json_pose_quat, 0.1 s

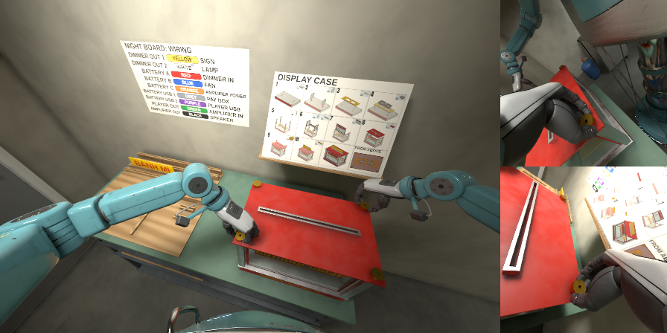R 434 -383 293, 0 -1 -100, 82 57 -1, 22, tips 15 26 124, 22 64 125, 4 61 125. L 325 30 295, 0 0 -100, 31 95 1, 22, tips 16 -27 124, 22 -64 126, 4 -64 125. Base. Head 0 45. Camera 97 1 805, 71 0 -70, 0 -100 0
{"right": {"position": [0.434, -0.383, 0.293], "rotation": [0.001, 0.465, 0.885, -0.004], "gripper": 0.022, "thumb": [0.015, 0.026, 0.124], "index": [0.022, 0.064, 0.125], "middle": [0.004, 0.061, 0.125]}, "left": {"position": [0.325, 0.030, 0.295], "rotation": [0.002, 0.158, 0.987, 0.003], "gripper": 0.022, "thumb": [0.016, -0.027, 0.124], "index": [0.022, -0.064, 0.126], "middle": [0.004, -0.064, 0.125]}, "base": [0.000, 0.000, 0.000], "head": [0.001, 0.780]}

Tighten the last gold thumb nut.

{"right": {"position": [0.432, -0.382, 0.292], "rotation": [-0.002, 0.620, 0.785, -0.003], "gripper": 0.007, "thumb": [0.017, 0.038, 0.121], "index": [0.021, 0.054, 0.123], "middle": [0.005, 0.056, 0.124]}, "left": {"position": [0.325, 0.030, 0.294], "rotation": [0.002, 0.340, 0.941, 0.002], "gripper": 0.007, "thumb": [0.016, -0.041, 0.121], "index": [0.021, -0.053, 0.123], "middle": [0.004, -0.061, 0.124]}, "head": [0.003, 0.779]}
